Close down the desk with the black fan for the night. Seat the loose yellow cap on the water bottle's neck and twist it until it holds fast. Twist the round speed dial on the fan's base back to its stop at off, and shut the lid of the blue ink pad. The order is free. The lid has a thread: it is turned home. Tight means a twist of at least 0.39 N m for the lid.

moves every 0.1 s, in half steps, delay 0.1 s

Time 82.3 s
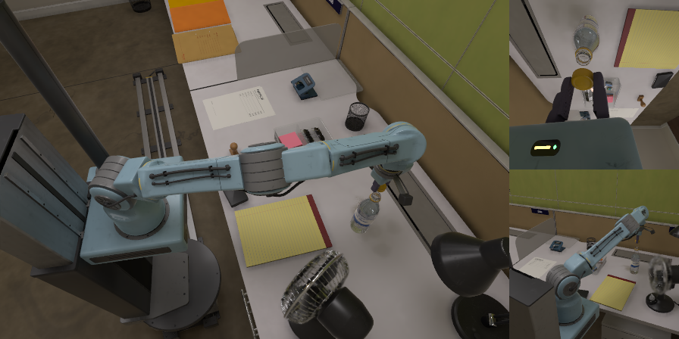C554 R584689363500600500411500454030e506628340

hold
hold
hold
hold
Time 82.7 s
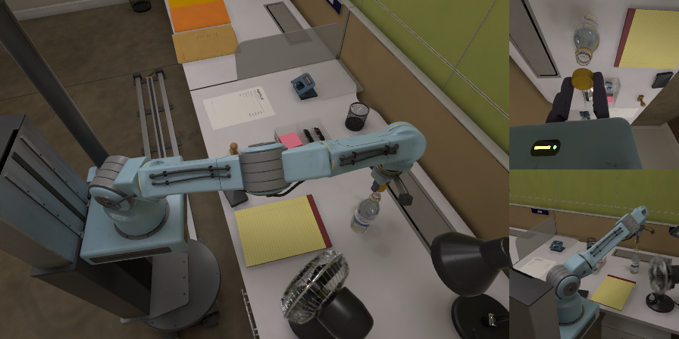C554 R584689363500600500411500454030e506628340

hold
hold
hold
hold
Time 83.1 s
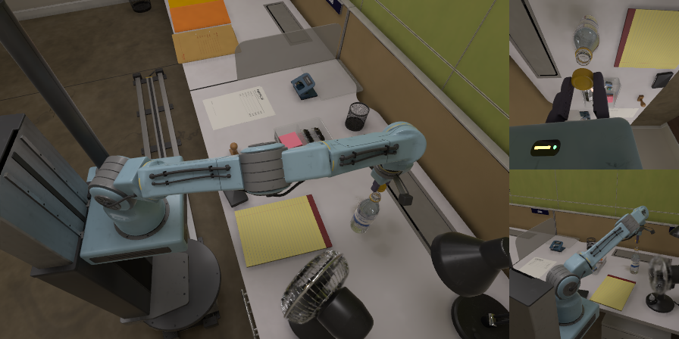C554 R584689363500600500411500454030e506628340

hold
hold
hold
R502512501
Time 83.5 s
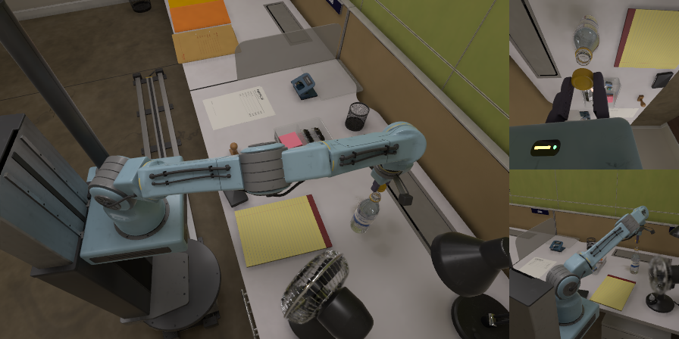C554 R584689363500600500411500454030e506628340

R503524500
R506536499
R506538499
R504532501
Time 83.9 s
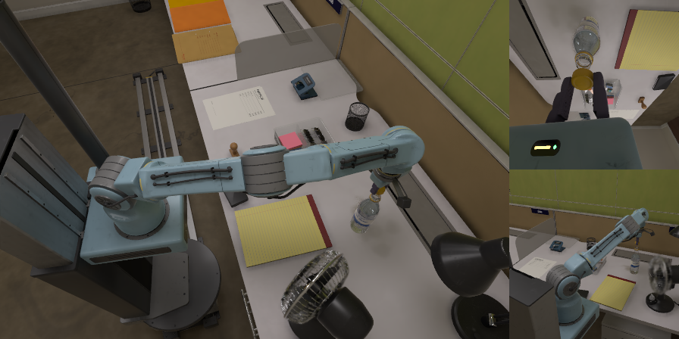C554 R584694363500600500411500453030e507631340

R502526501
R500520500
R500518500
R500514500
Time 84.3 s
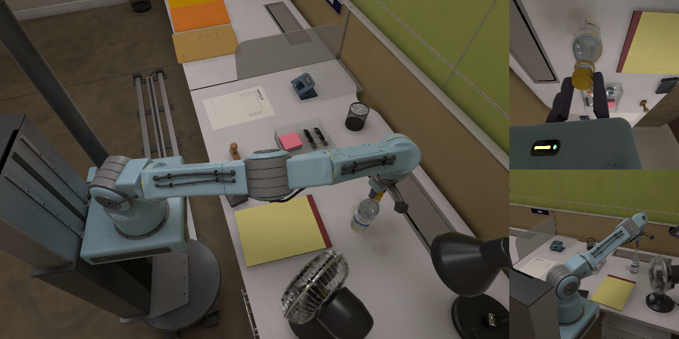C554 R585700363500600500412500453030e508634340

R500512500
hold
hold
hold
